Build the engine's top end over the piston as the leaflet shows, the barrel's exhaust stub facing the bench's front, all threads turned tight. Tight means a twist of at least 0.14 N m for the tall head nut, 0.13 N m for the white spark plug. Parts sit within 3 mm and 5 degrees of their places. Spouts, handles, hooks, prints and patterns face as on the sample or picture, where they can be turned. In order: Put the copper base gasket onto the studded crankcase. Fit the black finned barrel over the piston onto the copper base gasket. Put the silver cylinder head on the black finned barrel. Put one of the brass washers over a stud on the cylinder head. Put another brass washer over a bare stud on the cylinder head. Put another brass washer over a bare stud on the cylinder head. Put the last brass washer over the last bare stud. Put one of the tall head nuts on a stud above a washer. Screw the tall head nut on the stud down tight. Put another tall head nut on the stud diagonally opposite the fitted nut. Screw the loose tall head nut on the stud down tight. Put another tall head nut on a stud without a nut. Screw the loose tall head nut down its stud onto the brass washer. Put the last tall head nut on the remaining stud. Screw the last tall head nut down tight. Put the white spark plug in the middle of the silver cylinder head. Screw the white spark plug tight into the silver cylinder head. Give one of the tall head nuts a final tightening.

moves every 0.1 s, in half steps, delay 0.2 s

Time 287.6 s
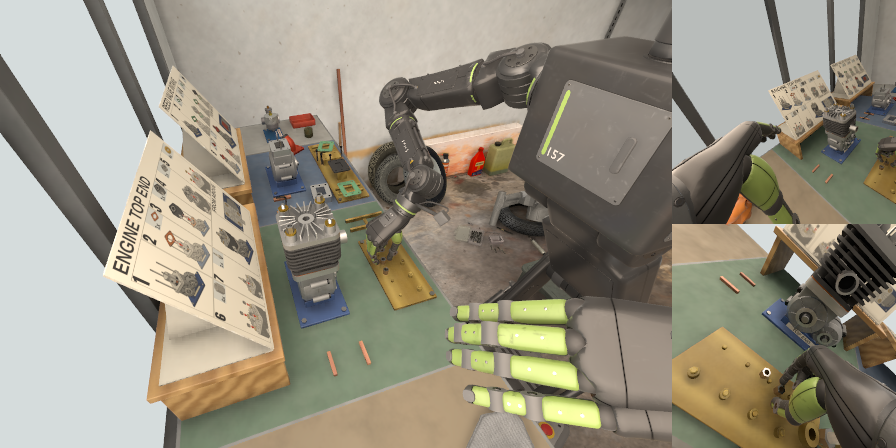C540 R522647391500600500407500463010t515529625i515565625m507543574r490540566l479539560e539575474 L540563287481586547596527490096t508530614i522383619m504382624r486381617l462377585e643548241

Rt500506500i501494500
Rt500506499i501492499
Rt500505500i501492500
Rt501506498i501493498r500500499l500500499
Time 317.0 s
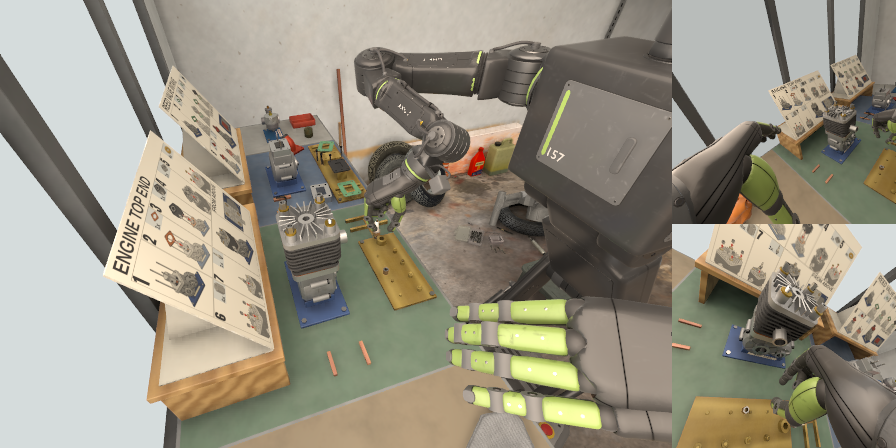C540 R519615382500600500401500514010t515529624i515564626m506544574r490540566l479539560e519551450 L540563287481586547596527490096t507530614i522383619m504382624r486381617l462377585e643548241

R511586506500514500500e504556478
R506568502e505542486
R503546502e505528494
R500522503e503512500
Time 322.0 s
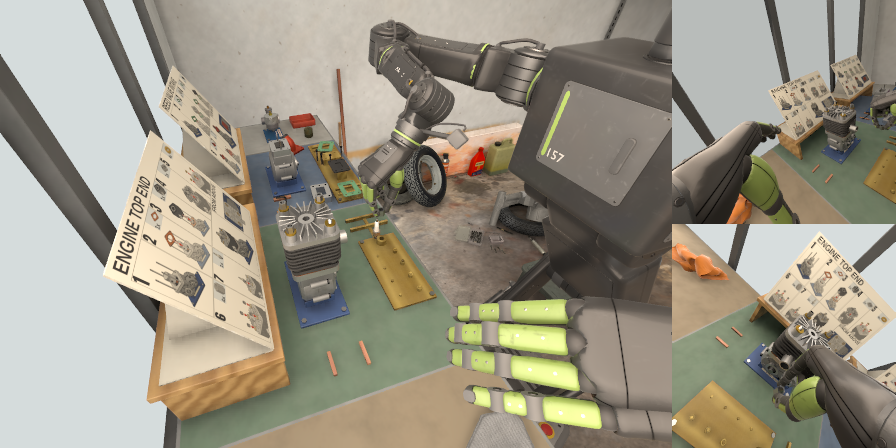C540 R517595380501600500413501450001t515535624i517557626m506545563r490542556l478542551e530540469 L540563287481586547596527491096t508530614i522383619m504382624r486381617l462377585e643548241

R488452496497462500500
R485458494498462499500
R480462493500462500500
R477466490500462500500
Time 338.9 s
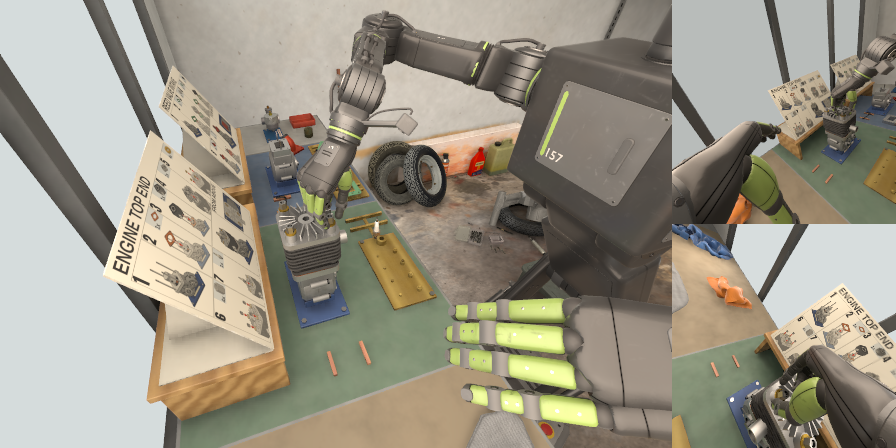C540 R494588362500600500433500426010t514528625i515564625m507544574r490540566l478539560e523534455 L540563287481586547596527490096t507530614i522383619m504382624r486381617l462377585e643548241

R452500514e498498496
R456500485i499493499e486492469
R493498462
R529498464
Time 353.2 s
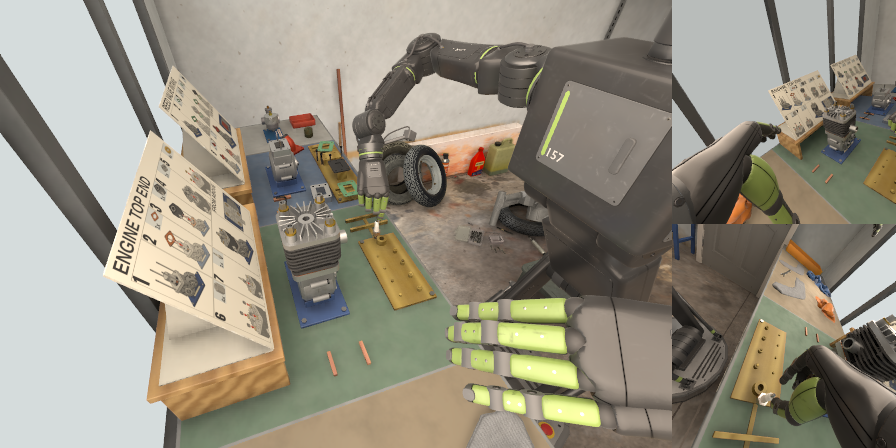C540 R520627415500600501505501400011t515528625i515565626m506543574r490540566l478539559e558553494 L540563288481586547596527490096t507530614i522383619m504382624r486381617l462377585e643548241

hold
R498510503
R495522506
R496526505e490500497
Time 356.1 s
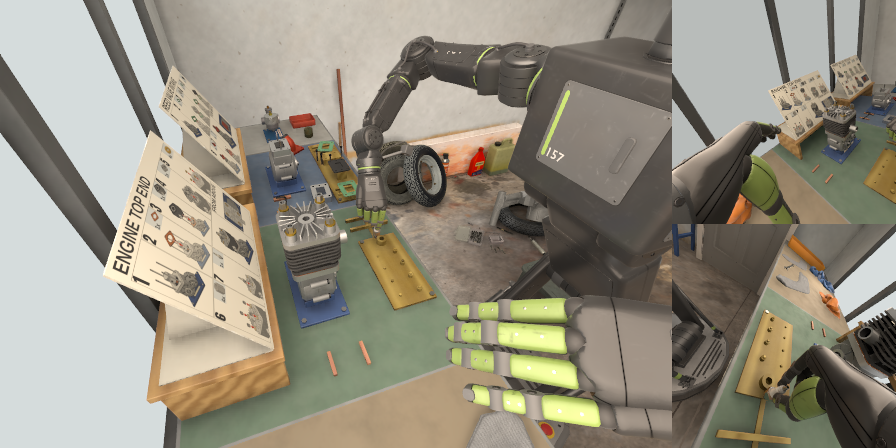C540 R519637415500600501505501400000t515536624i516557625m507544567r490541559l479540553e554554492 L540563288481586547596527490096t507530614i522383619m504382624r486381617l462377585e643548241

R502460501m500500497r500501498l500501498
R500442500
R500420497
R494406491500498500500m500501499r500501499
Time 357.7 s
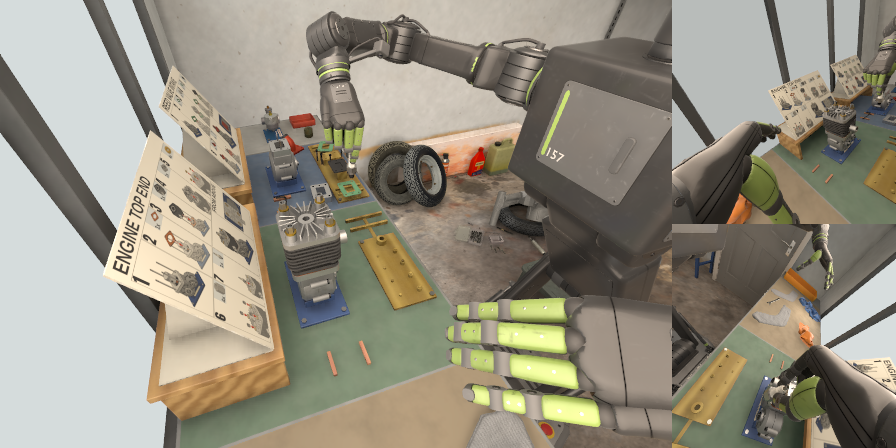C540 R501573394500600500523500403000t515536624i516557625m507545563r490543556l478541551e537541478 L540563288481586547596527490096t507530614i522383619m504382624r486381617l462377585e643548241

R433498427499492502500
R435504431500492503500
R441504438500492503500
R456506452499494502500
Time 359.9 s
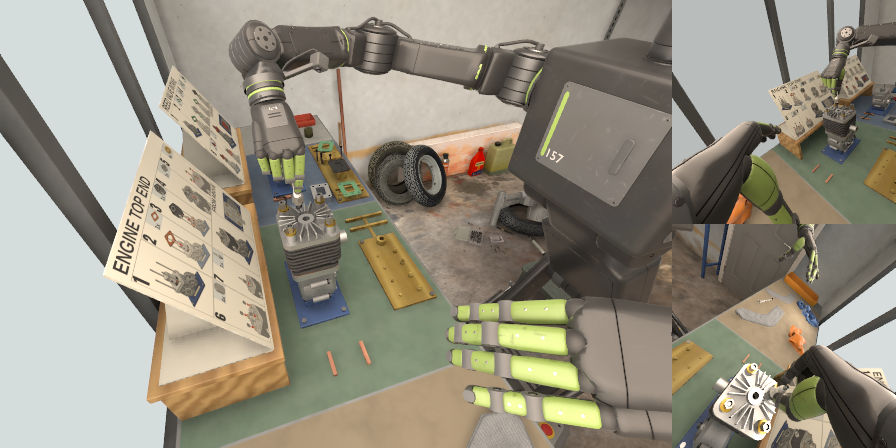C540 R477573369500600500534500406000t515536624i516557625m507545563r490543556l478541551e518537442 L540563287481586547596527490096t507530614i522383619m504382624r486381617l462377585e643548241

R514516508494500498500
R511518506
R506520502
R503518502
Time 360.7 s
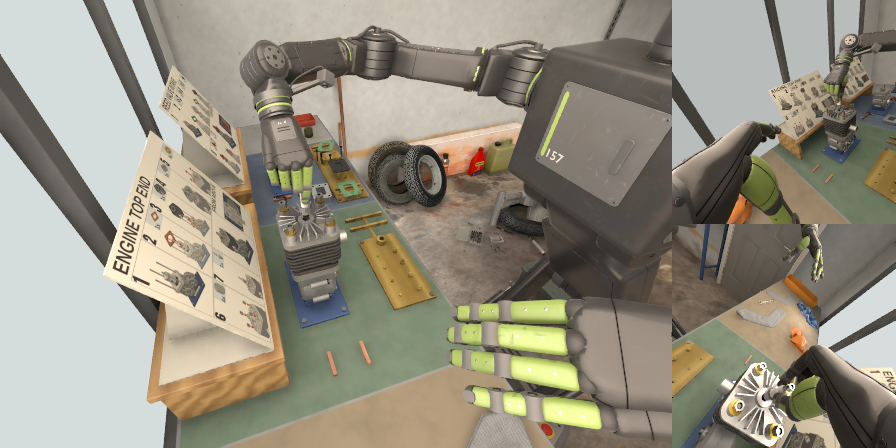C540 R479580369501600497534497406000t515536624i516557625m507545563r490543556l478541551e518541446 L540563287481586547596527491096t507530614i522383619m504382624r486381617l462377585e643548241

R503498502
R503500502
R502502501
R500502503
R503502502
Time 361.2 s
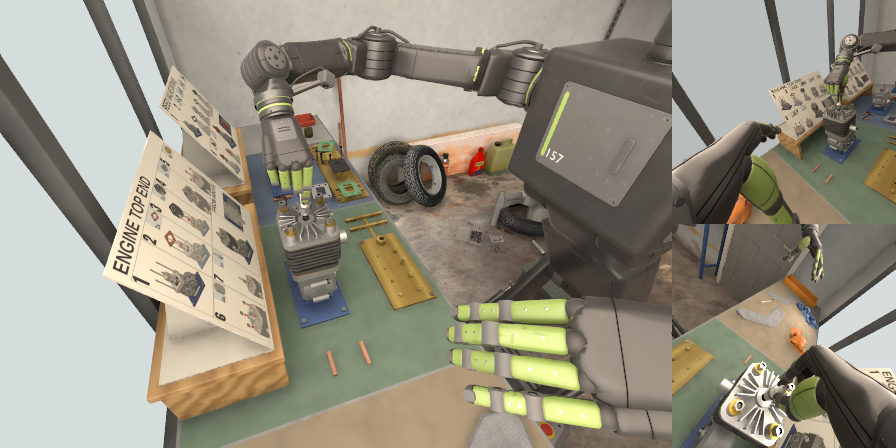C540 R479580369500600496534496406000t515536624i516557625m507545563r490543556l478541551e518541447 L540563287481586547596527490096t507530614i522383619m504382624r486381617l462377585e643548241

R503502502
R502502501
R500502503
hold
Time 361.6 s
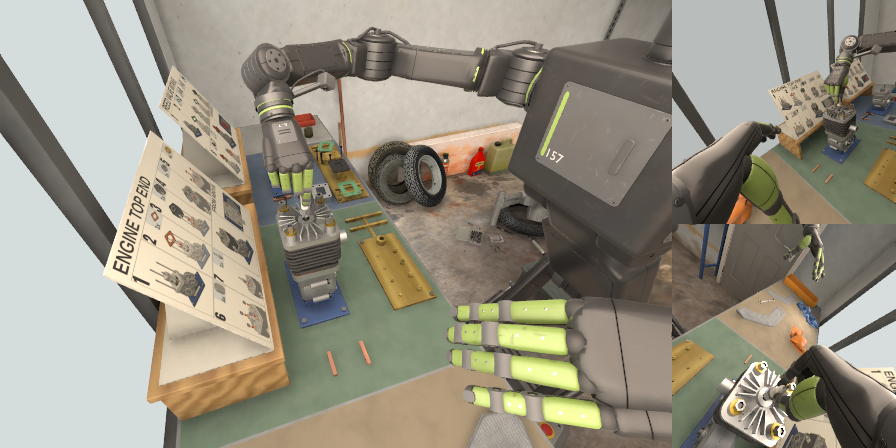C540 R479581369500600496534497406000t515536624i516557625m507545563r490543556l478541551e518542447 L540563287481586547596527491096t507530614i522383619m504382624r486381617l462377585e643548241

R503502502
R503502502
R502502501
R500502503
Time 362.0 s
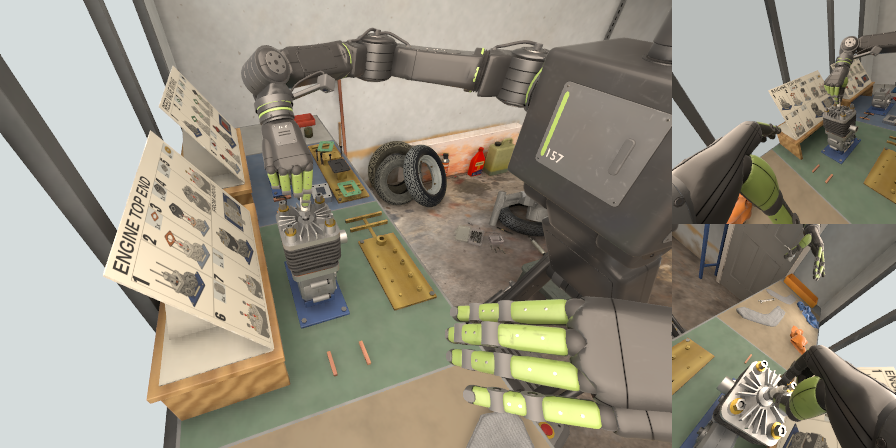C540 R479582369500600496534497406000t515536624i516557625m507545563r490543556l478541551e518542447 L540563287481586547596527490096t507530614i522383619m504382624r486381617l462377585e643548241

R500502503
R503504502
R503506502
R500498503
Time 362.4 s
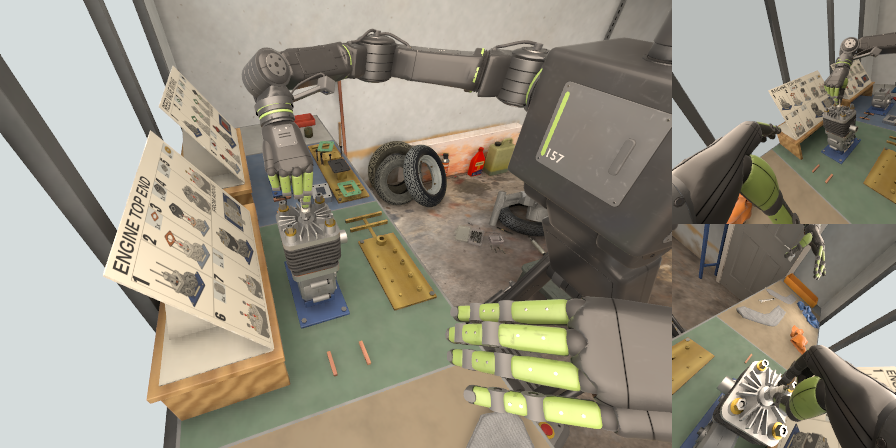C540 R479582369500600496534496406000t515536624i516557625m507545563r490543556l478541551e518542447 L540563287481586547596527490096t507530614i522383619m504382624r486381617l462377585e643548241

hold
Rt503515495
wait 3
R503498502500520500500
R503498502500544500500t503516494i503483493
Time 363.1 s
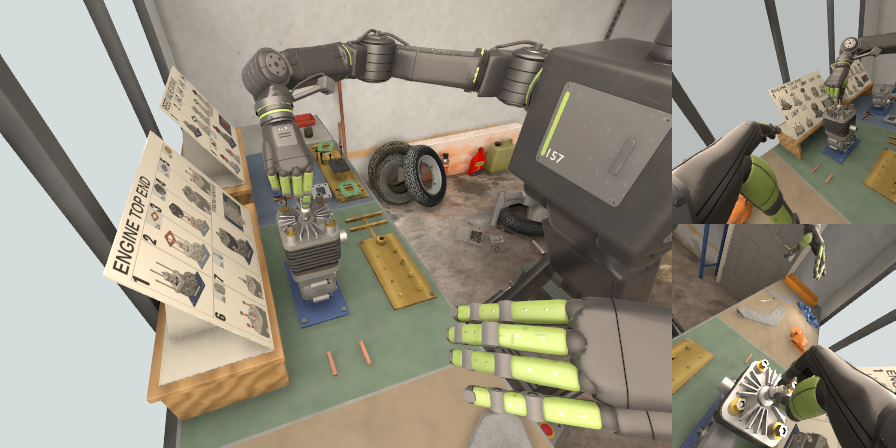C540 R479582369500600496534496406000t515536624i516557625m507545563r490543556l478541551e518542447 L540563287481586547596527490096t507530614i522383619m504382624r486381617l462377585e643548241

R502500504500564500500
R502500504500576500500e524474548
R502500504500580500500
R502500504500580500500
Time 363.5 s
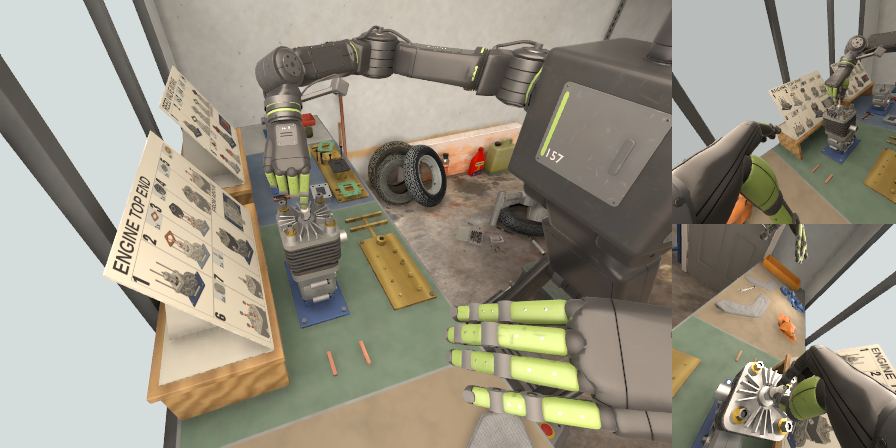C540 R479582369499600497505497400000t515536624i517557625m507545563r490543556l478541551e521541454 L540563287481586547596527490096t507530614i522383619m504382624r486381617l462377585e643548241

R502500504500568500500
R502500504500554500500
R500500503500536500500
R502500501500522500500
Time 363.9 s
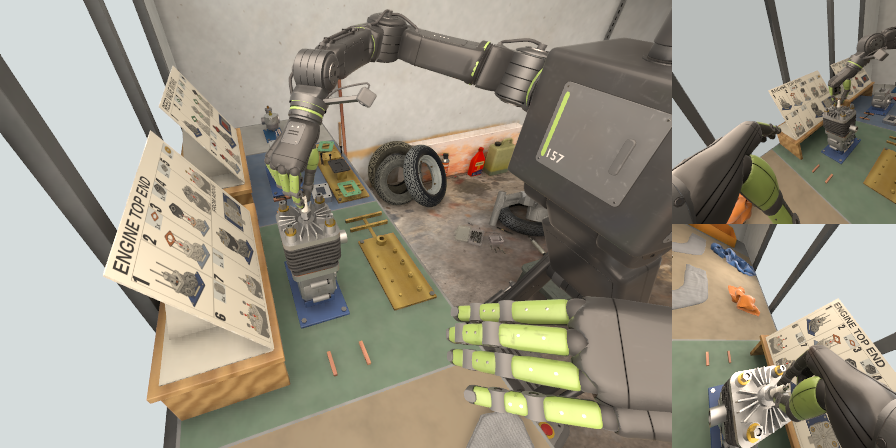C540 R479582369498600498451497413000t515536624i517557625m507545563r490543556l478541551e525534460 L540563287481586547596527491096t507530614i522383619m504382624r486381617l462377585e643549241

hold
hold
hold
Rt503512496i502488495
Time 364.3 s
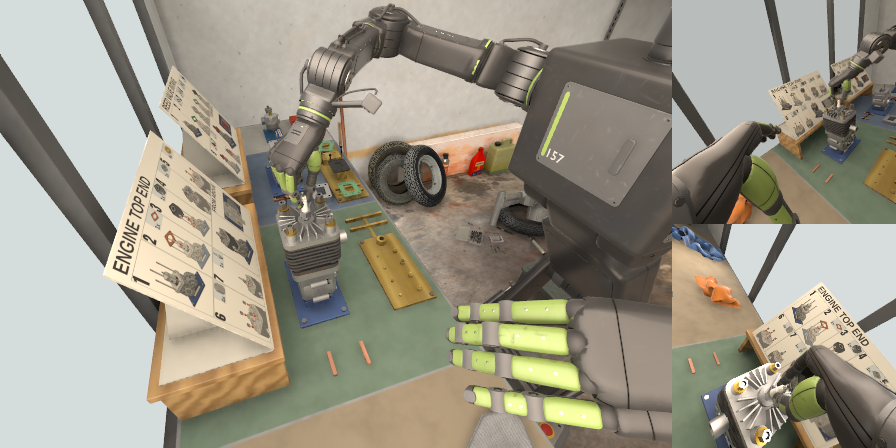C540 R479582369497600498436496424000t515536624i517557625m507545563r490543556l478541551e526532460 L540563287481586547596527490096t507530614i522383619m504382624r486381617l462377585e643549241

R502500504t501504499i500496499
Rt500499500i500501500
Rt500497500i500503500
Rt500495500i500504500
Rt500493500i499506500m500499505r500498504l500500503
Rt500496500i498505500m500499506r500499504l500499503
R502496501m500500506r500498507l501498506
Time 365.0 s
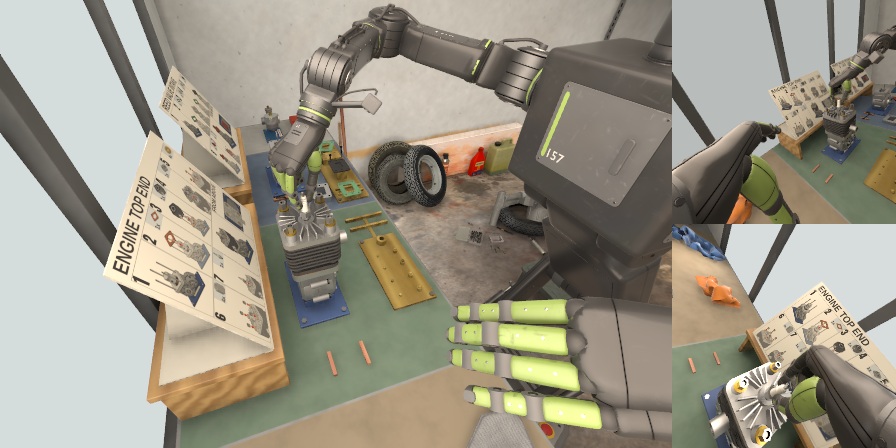C540 R479582370497600498436497423005t515533624i517561625m507545563r490543556l478541551e526532460 L540563287481586547596527490096t507530614i522383619m504382624r486381617l462377585e643549241

Rm500500503l500499504
R500494503502500497500m499500502r500500503l500500503
R500492503504500495500m499500502r500500502l500500502
R500492503502500497500m500500502r500500502
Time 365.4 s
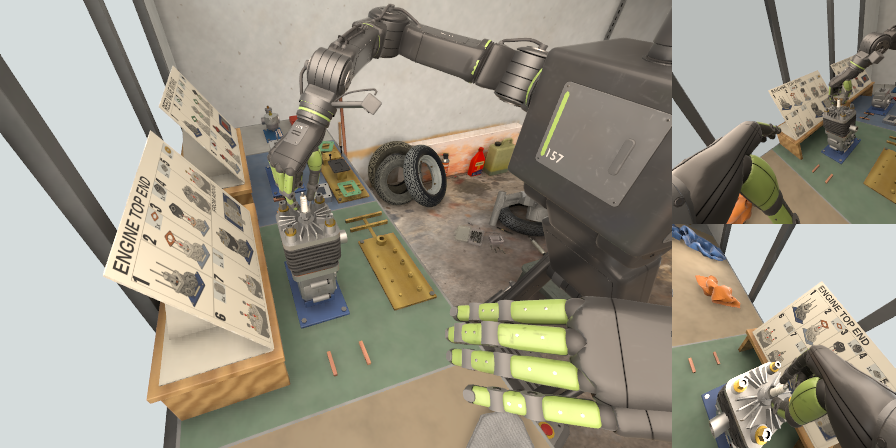C540 R479582370497600498436497423011t515529624i515566626m507544569r490540563l478540556e526532460 L540563287481586547596527490096t507530614i522383619m504382624r486381617l462377585e643549241

Rm500500502
Ri500499500m500500502r500500501l501500501
R502498501m500500502r500500501
Rm500500502
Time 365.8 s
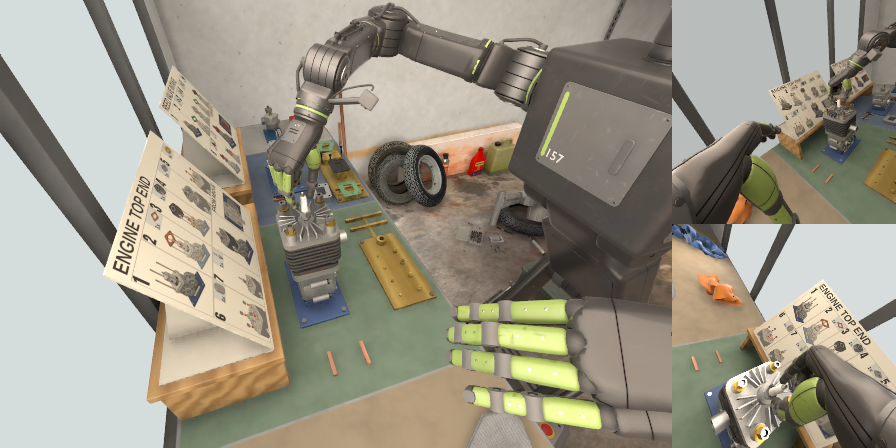C540 R479581370500600500436500423011t515529624i515565626m506543573r490540566l479539559e525531459 L540563287481586547596527490096t507530614i522383619m504382624r486381617l462377585e643549241

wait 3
R512498494e499488492
R522498487e499488492
R526498499
R520498517
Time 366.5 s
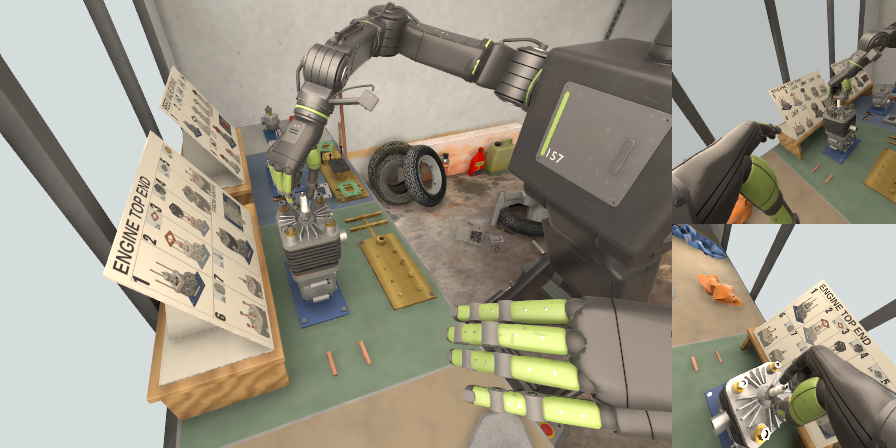C540 R480582369500600500436500423011t515529624i515565626m506543574r490540566l479540559e525530458 L540563287481586547596527490096t507530614i522383619m504382624r486381617l462377585e643548241

R494496531
R469498532
R454500511
R459500482i499495499
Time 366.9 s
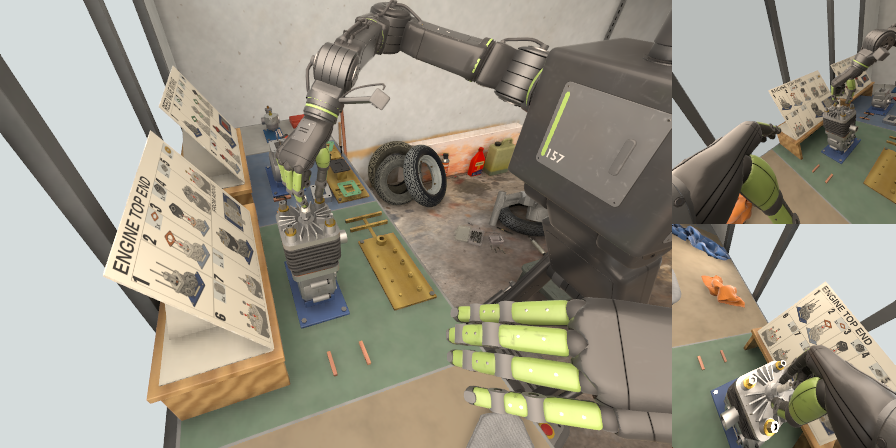C540 R483581371500600500436500423011t515529624i516567626m506543574r490540566l479540559e526531461 L540563287481586547596527491096t507530614i522383619m504382624r486381617l462377585e643548241

R494500461i500499499
R531498466
R548496496e509488512
R546498525500500500500t508502501
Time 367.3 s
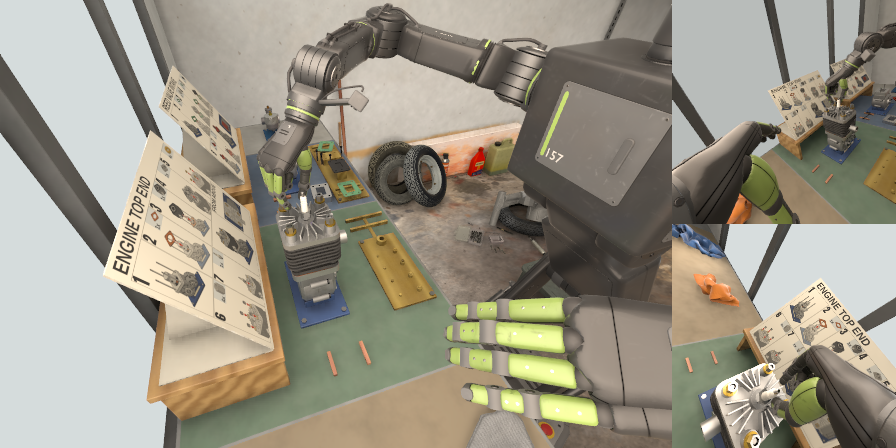C540 R476582368500600500436500423011t513528624i515565625m506543574r490540566l479540559e524531456 L540563288481586547596527490096t507530614i522383619m504382624r486381617l462377585e643549241

R510498543
R474498538t501501500
R453500509i499498500
R456502482t499500500
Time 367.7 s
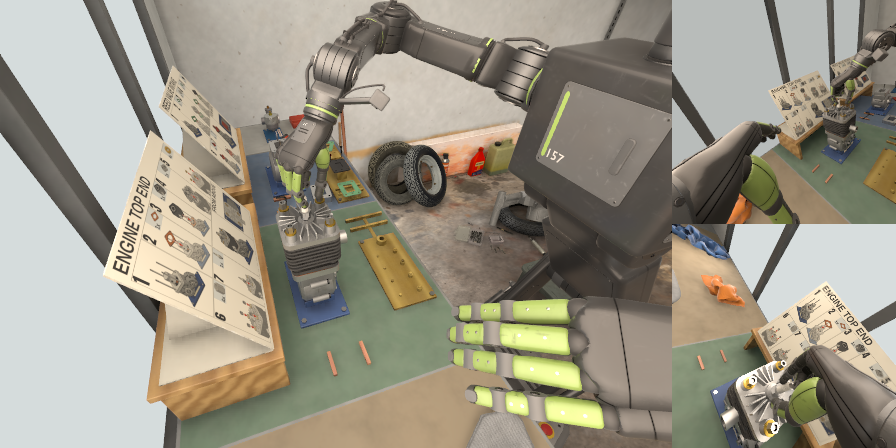C540 R483581371500600500436500423012t516528625i516567625m506543574r490540566l479540559e526530461 L541563287480586547596527491096t507530614i522383619m504382624r486381617l462377585e643548241

R493500462
R530496467
R550494497e509488512
R548496526t508503500e519494534
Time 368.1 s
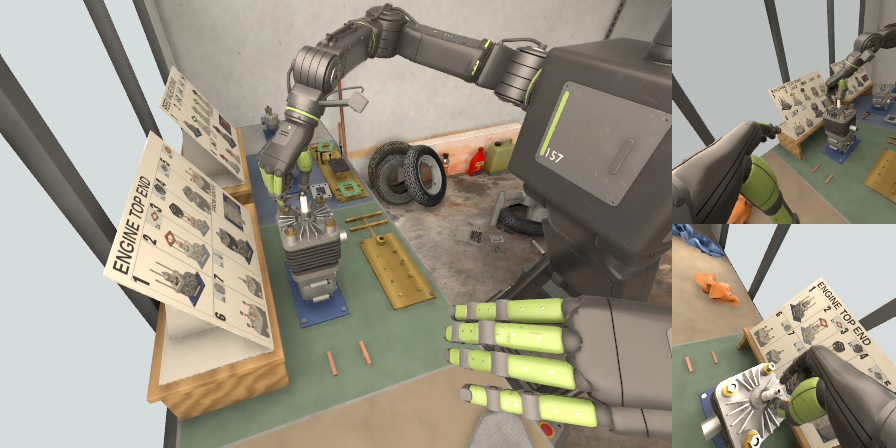C540 R476582368501600500436501424012t513527625i515565625m506543574r490540566l479540559e524531456 L540563288481586547596526490096t507530614i522383619m504382624r486381617l462377585e643548241

R512496541e516504532
R472500537t501501500e505510514
R453502509e491506486
R455502483i499495499e480500463
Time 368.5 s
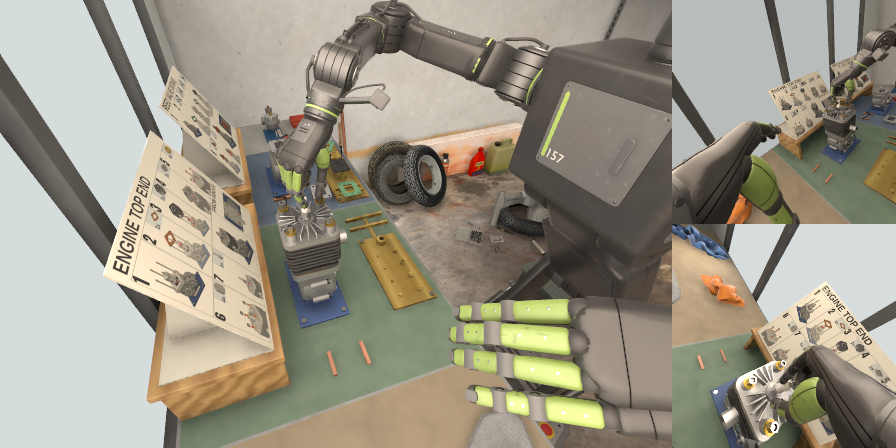C540 R483581371500600500436500423012t516529624i516568626m506543574r490540566l479540559e526530461 L541563287480586547596527491096t507530614i522383619m504382624r486381617l462377585e643548241

R493500462i500498500
R531496466
R548496496
R546496525t507502500
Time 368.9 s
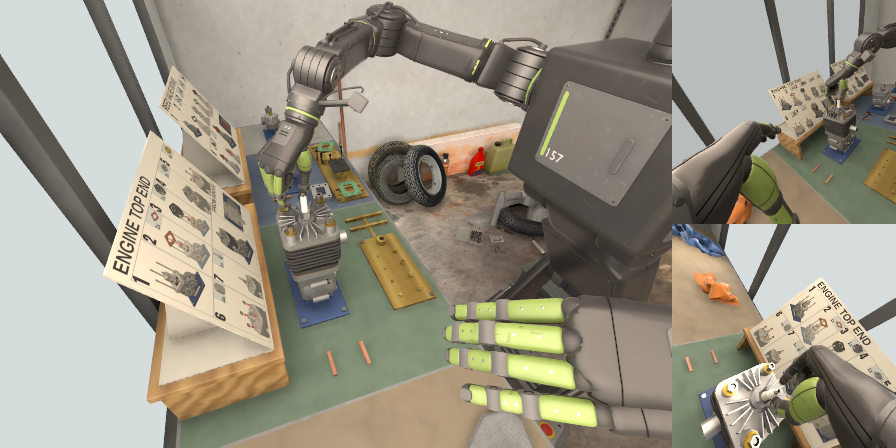C540 R476582368501600500435501424011t514528625i515565625m506543574r490540566l479540559e524530456 L540563288481586547596527490096t507530614i522383619m504382624r486381617l462377585e643548241

R512496541
R474498538
R453502509
R455502483e484494465
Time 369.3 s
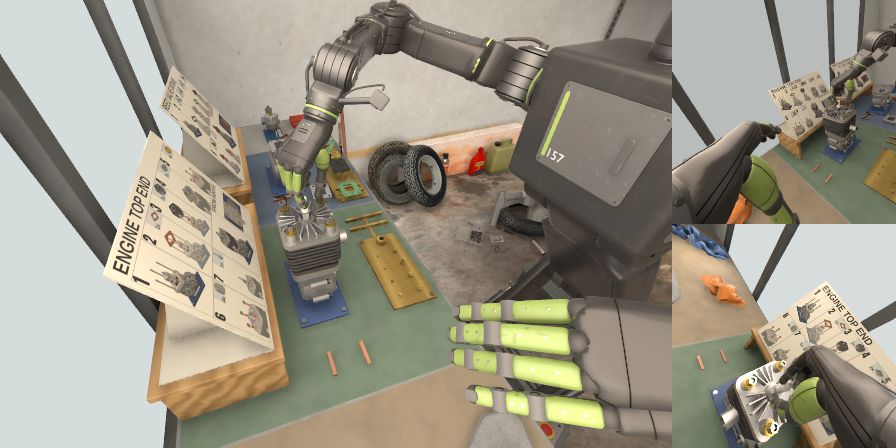C540 R482581371500600500436500423012t515529624i516568626m506543574r490540566l479540559e526531461 L541563287480586547596527491096t507530614i522383619m504382624r486381617l462377585e643548241

R495500464
R530496467
R548496496
R548496523
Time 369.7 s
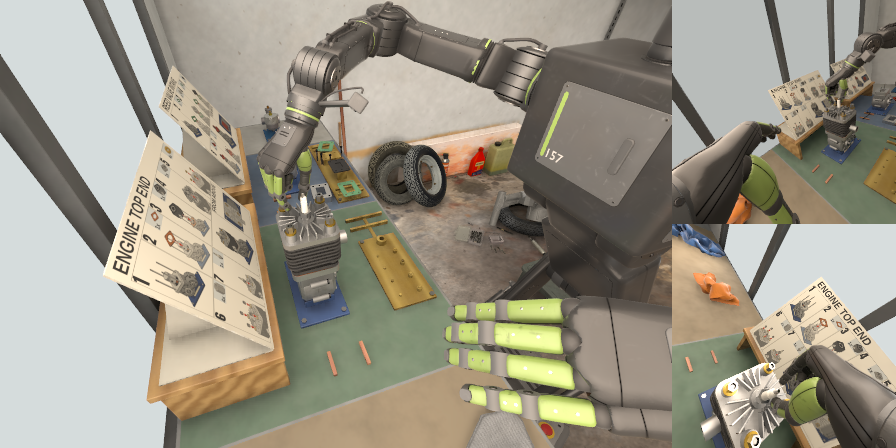C540 R476582368500600500436500424011t514528625i515565626m506543574r490540566l479540559e524530456 L540563288481586547596526490096t507530614i522383619m504382624r486381617l462377585e643549241

R512496541
R474498538
R453502509i499498499
R455502483
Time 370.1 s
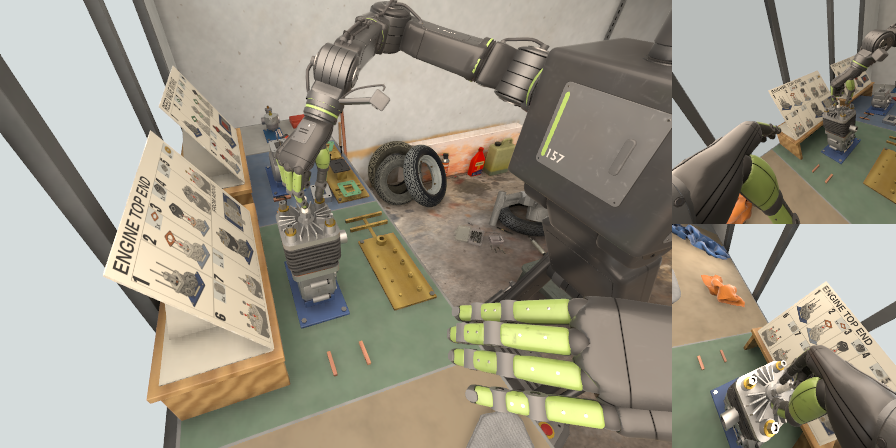C540 R483581371500600500436500423013t515528624i516568626m506543574r490540566l479540559e526531461 L541563287480586547596527491096t507530614i522383619m504382624r486381617l462377585e643549241

R493500462e485488464
R530498467
R548496496t501501500
R546496525t507503500
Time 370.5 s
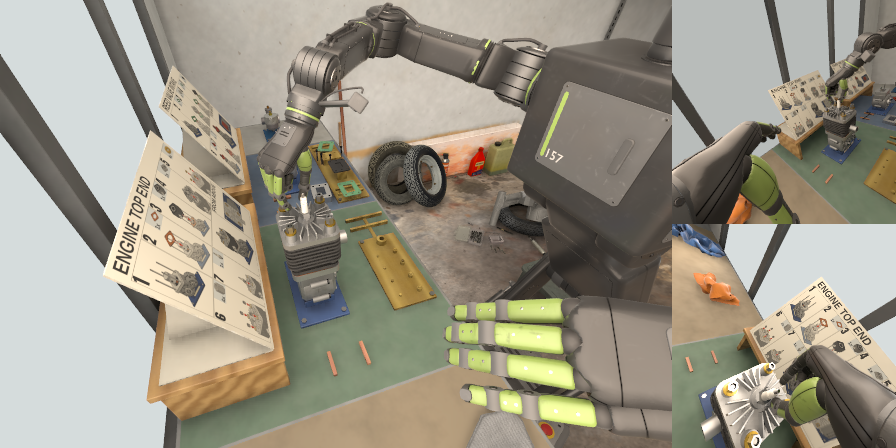C540 R476582368500600501435501424013t511526624i515565625m506543574r490540566l479540559e524529455 L539563288481586547596526490096t507530614i522383619m504382624r486381617l462377585e643549241

R510496543
R474498538t501501500
R453502509
R455502483
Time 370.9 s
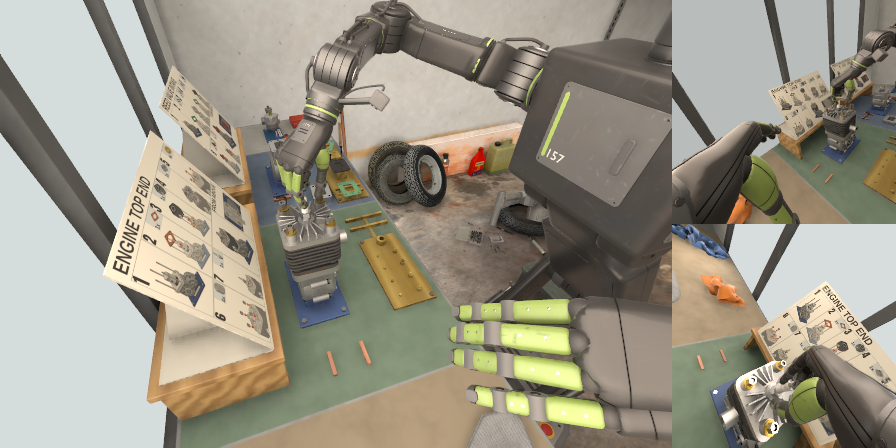C540 R483581371500600500436500423012t515528624i515568626m506543574r490540566l479540559e527530461 L541563287480586547596527491096t507530614i522383619m504382624r486381617l462377585e643548241

R493500462e485488464
R531498466
R551494496t501500500
R549496525t507502500
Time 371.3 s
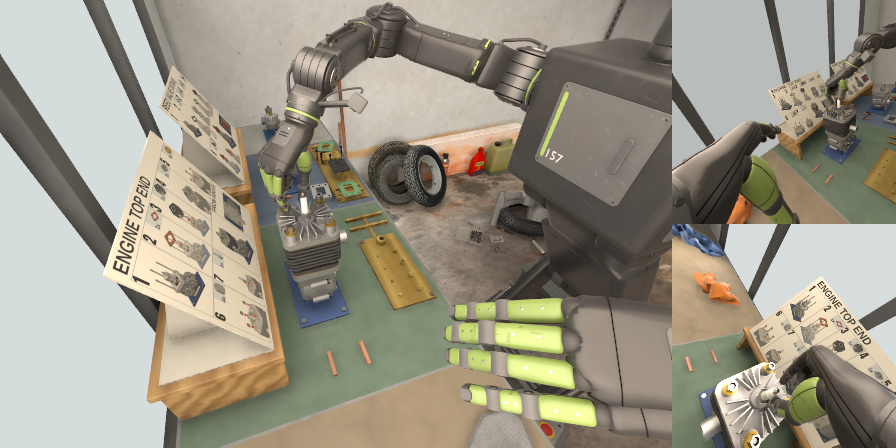C540 R476582368500600500435500424012t511527625i515565625m506543574r490540566l479540559e524529455 L539563288481586547596526490096t507530614i522383619m504382624r486381617l462377585e643549241

R509496542
R472500537
R453502509
R458502483
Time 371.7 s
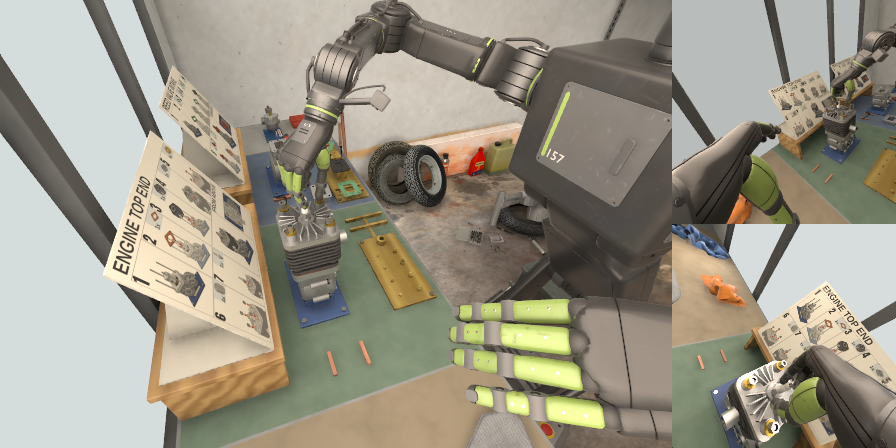C540 R483582371500600500436500423012t515528624i515567626m506543574r490540566l479540559e527530461 L541563287480586547596527491096t507530614i522383619m504382624r486381617l462377585e643548241

R495500464
R531498466e494484481
R548494496t501501500
R546496525t507503500
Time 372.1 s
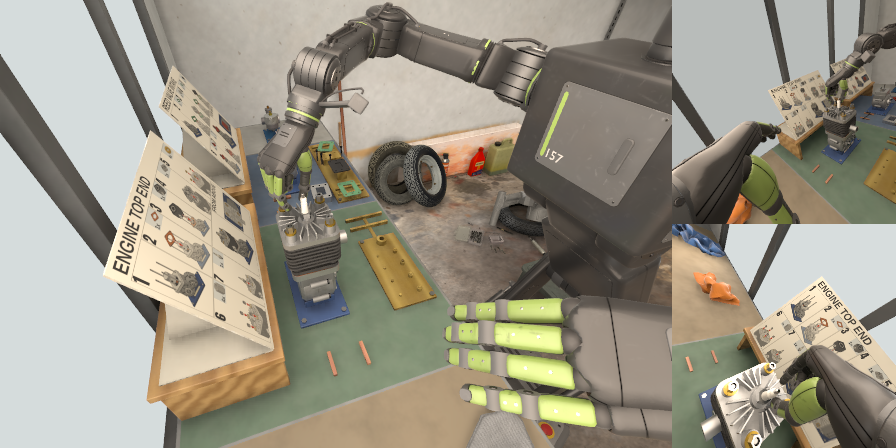C540 R476583368501600500435501424012t514527624i515565625m506543574r490540566l479540559e524531456 L540563288481586547596526490096t507530614i522383619m504382624r486381617l462377585e643549241

R510498543
R472498537t501501500
R453500509
R455502483t499500500
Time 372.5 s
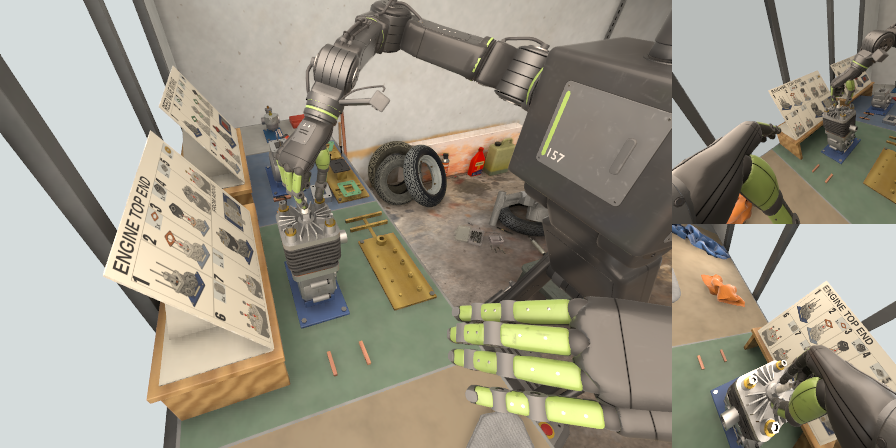C540 R483582371500600500436500423012t515528624i515567626m506543574r490540566l479540559e527530461 L541563287480586547596527491096t507530614i522383619m504382624r486381617l462377585e643548241

R495500464
R531498466e494488481
R548494496e509490512
R546496525t508502500e519496534
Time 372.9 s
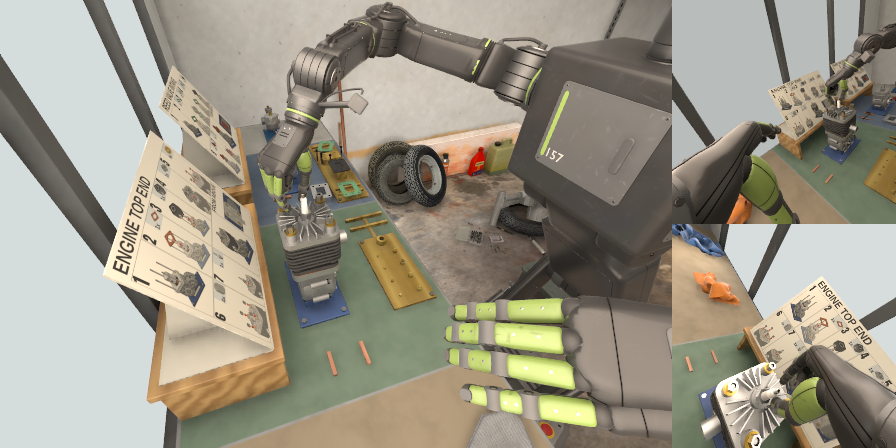C540 R476583368501600500435501424011t513528624i515565625m506543574r490540566l479540559e524530456 L540563288481586547596526490096t507530614i522383619m504382624r486381617l462377585e643548241

R512496541
R475498536t501500500
R453502509
R452502487
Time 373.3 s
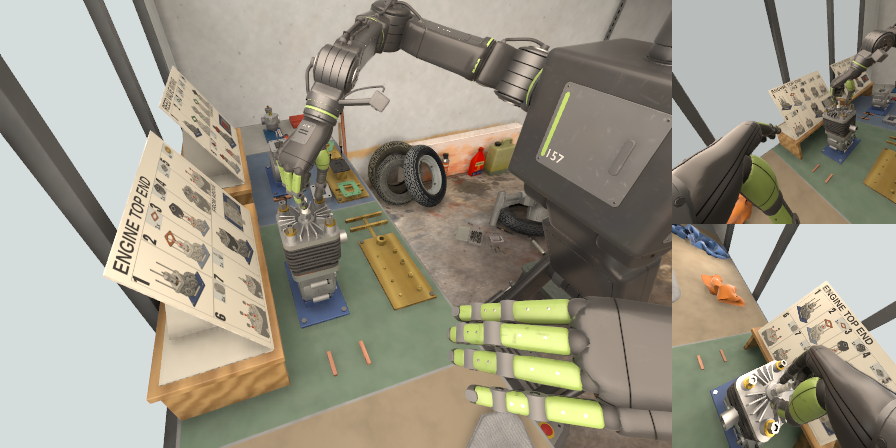C540 R483582371500600500436500423012t516529624i515568626m506543574r490540566l479540559e527529460 L541563287480586547596527491096t507530614i522383619m504382624r486381617l462377585e643549241

R476500479
R494498491
hold
hold
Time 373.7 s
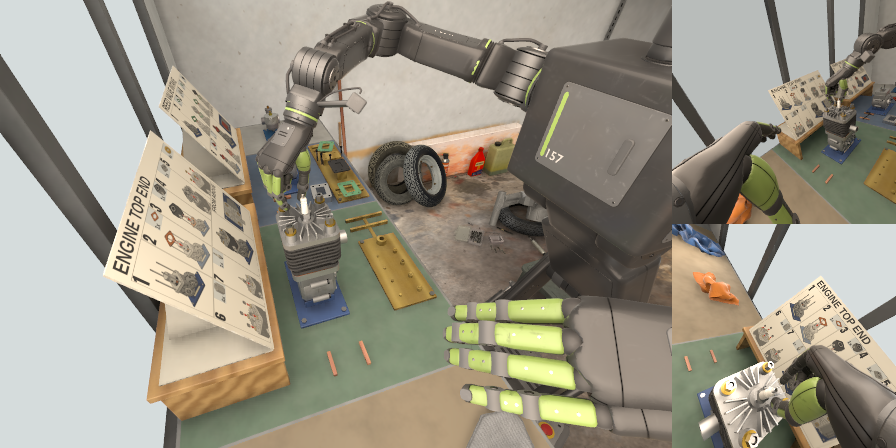C540 R474583369500600500436501423011t515528624i515565625m506543574r490540566l479540559e524530456 L540563287481586547596526490096t507530614i522383619m504382624r486381617l462377585e643549241

hold
hold
R499500502
hold
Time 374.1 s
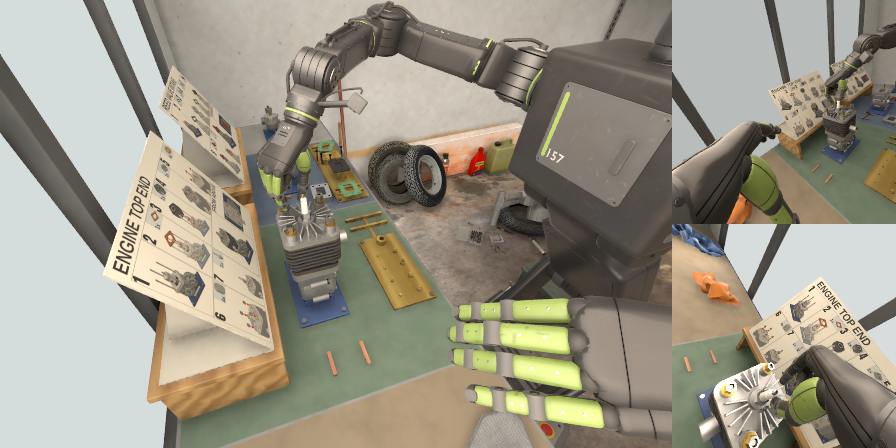C540 R475582369500600500436500424011t515528624i515565625m506543574r490540566l479540559e524530456 L541563287481586547596527491096t507530614i522383619m504382624r486381617l462377585e643549241

R502498501
hold
hold
hold
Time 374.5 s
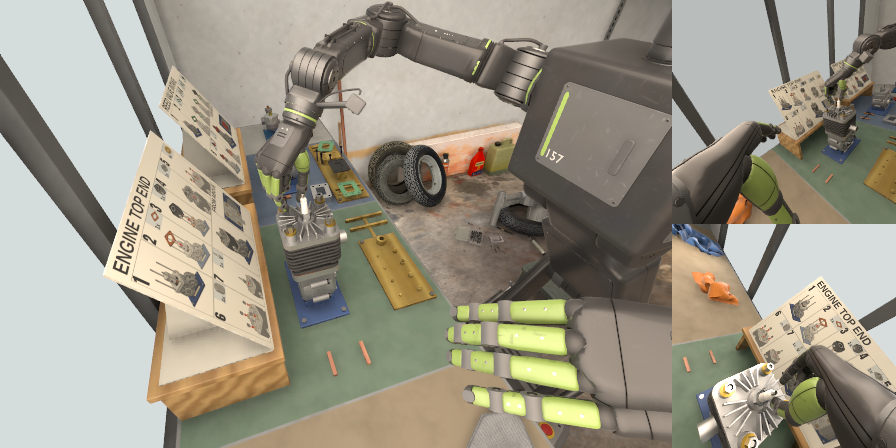C540 R474582369500600500436500424011t515528624i515565625m506543574r490540566l479540559e524531456 L540563287481586547596527490096t507530614i522383619m504382624r486381617l462377585e643549241

R521498486
R538500476
R548498496e509488512
R545498524t508502500
R510496540t505502500
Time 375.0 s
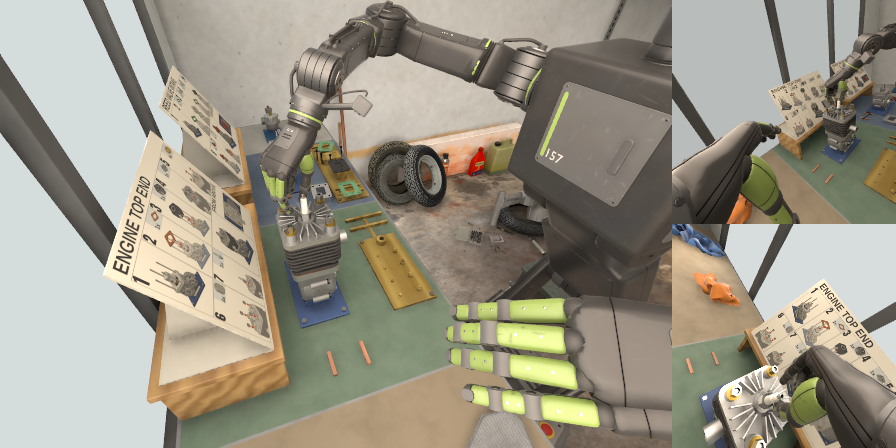C540 R477583367500600500435500424013t508526624i515565625m506543574r490540566l479540559e524530455 L540563288481586547596527490096t507530614i522383619m504382624r486381617l462377585e643549241

R474500538t501501500
R454500511
R458502483t499500500
R493500462i500499500
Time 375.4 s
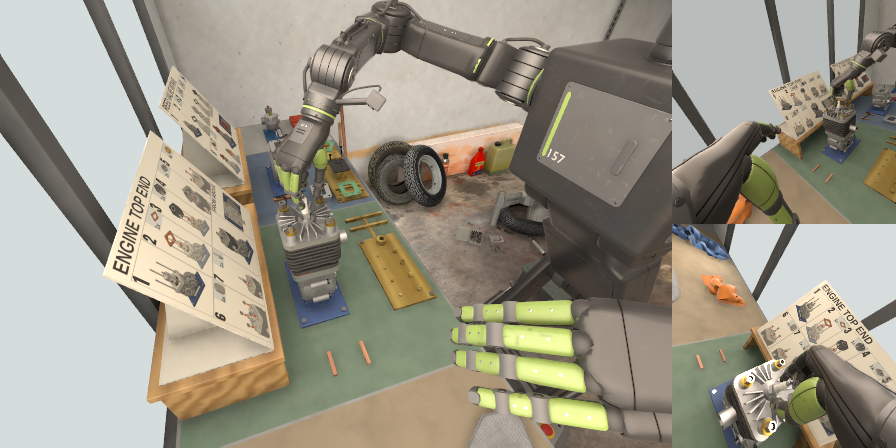C540 R481582371500600500436500423013t516528624i515568626m506543574r490540566l479540559e526530460 L541563287480586547596527491096t507530614i522383619m504382624r486381617l462377585e643549241

R531498466
R548494496e509488512
R549496525t508502500e518496533
R513496540t507502500e516506535
